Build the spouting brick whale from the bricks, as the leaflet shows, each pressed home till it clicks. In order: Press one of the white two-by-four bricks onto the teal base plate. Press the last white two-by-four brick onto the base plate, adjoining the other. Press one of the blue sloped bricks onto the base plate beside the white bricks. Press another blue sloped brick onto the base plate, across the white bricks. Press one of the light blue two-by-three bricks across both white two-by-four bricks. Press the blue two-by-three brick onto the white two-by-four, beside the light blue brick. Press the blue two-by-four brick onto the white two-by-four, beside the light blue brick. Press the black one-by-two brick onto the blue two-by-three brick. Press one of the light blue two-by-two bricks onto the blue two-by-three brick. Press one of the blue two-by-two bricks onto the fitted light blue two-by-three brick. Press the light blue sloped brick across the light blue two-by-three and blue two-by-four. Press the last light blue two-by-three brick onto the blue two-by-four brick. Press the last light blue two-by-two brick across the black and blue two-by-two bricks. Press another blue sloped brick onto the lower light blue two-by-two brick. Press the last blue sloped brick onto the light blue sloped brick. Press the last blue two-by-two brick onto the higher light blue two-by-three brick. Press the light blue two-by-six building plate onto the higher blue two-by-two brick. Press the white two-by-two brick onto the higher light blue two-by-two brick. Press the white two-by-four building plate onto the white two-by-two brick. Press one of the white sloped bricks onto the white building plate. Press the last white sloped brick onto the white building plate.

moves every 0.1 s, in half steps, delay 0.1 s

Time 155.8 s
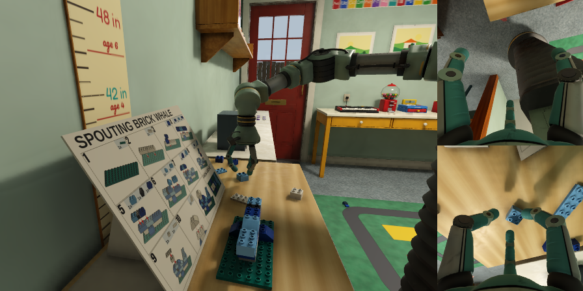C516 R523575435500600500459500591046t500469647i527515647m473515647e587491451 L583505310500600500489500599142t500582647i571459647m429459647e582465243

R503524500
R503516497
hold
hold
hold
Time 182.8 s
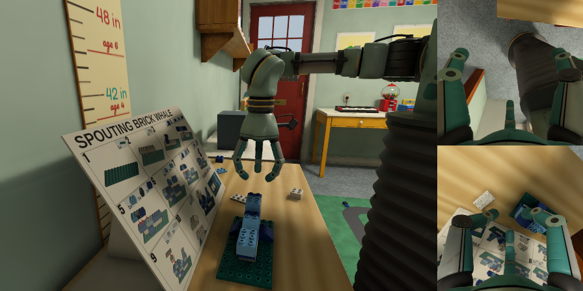C516 R525556383500600500483500402046t500469646i527515646m473515646e540489455 L584505313500600501455499589142t500582647i571459647m429459647e608465254

B476456536
B482467527
B490482515
hold
hold
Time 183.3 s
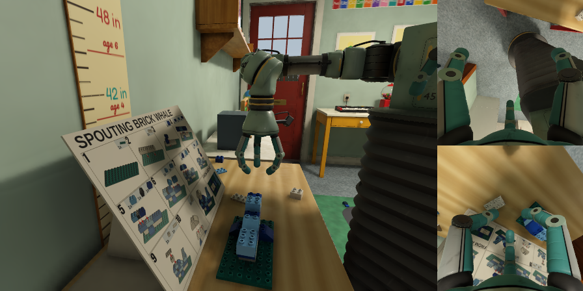C516 R527556391500600499492500400046t500469646i527515646m473515646e535489461 L591505327500600500447500585142t500582647i571459647m429459647e620465266

hold
hold
hold
hold
hold
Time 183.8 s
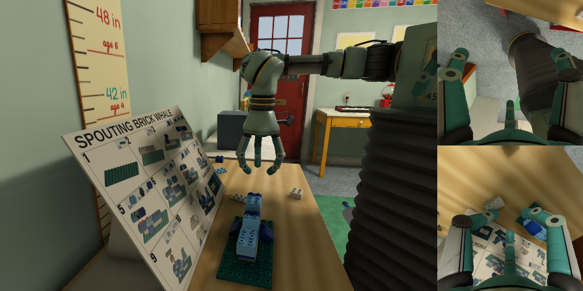C516 R527556391500600500492500400046t500469646i527515646m473515646e536489461 L592505326500600500447500585142t500582647i571459647m429459647e619465266

hold
hold
hold
hold
R496498514
